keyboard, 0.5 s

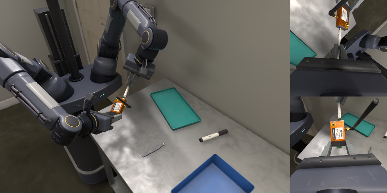R -134 520 503, 44 51 74, 89 -13 -44, 44. L -71 446 613, -44 89 12, -89 -45 10, 7. Camera 643, -1 65 76, 100 2 0

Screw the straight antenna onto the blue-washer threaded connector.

R> x10 L> a4 r2 w2 k7 e10 l17 x2
